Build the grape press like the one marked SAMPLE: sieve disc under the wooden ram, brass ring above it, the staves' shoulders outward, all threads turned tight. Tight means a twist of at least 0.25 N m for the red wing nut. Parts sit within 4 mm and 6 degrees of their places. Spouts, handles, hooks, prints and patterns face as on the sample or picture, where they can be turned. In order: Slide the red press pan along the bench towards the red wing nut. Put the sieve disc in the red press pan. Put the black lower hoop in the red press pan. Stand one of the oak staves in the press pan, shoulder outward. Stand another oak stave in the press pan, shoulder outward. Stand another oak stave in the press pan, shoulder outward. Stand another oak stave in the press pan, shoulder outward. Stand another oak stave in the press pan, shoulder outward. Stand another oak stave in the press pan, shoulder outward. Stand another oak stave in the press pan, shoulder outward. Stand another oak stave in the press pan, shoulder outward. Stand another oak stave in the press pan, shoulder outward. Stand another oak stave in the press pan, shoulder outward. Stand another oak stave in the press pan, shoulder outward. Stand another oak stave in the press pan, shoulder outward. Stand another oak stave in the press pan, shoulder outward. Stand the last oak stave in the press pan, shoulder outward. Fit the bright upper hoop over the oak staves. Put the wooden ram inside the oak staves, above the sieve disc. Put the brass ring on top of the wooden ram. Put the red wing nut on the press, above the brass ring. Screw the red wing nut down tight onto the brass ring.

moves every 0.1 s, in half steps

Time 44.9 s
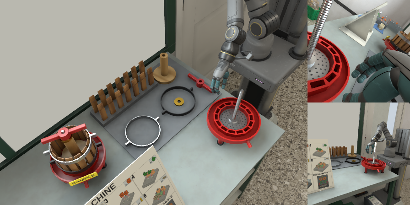C553 R551726431506596473427486433029t513519605i520560605m505560605e579658535

R427540569
R405550592e495552565
R392560604e491566572
R394566603e487576568
R419574580
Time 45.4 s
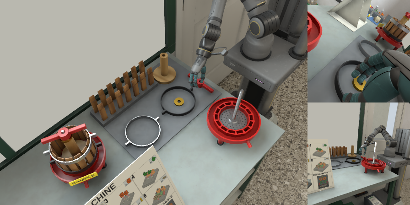C553 R531738450507596472427486433029t513519605i520560605m505560605e577669548

R448574552
R474554525
hold
R496506501
hold
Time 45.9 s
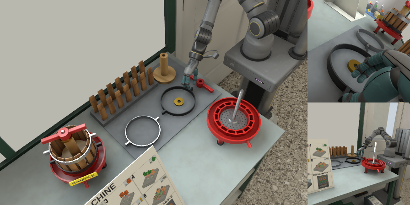C553 R526747455507596473428486433029t513519605i520560605m505560605e575674550

hold
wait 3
R500500497
hold
hold
hold
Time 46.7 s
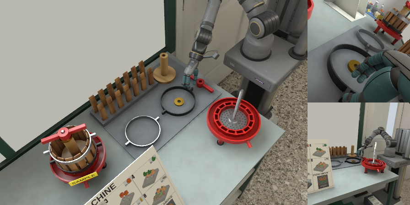C553 R526747455507596473428486433029t513519605i520560605m505560605e575674550

R500514500
R499528499
R499540499500498500500
R497540500
R499528501
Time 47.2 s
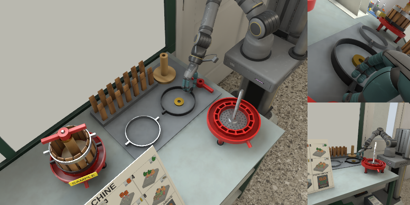C553 R526753455507596473428486432029t513519605i520560605m505560605e572676549

hold
hold
hold
Rt500503500i500497500m500498500
Rt500505500i500495500m500496500
Ri500495500m500496500
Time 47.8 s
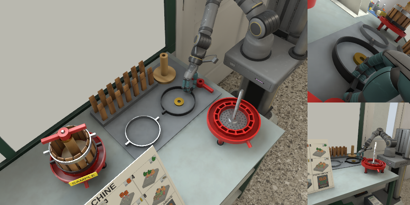C553 R526753455507596473428486432025t513520605i520558605m505558605e571677549

Rt500505500i500499500m500496500
Rt500506500m500501500
hold
Rt500507500m500501500
R497504497t500509499
R497504497500500500500t500510499
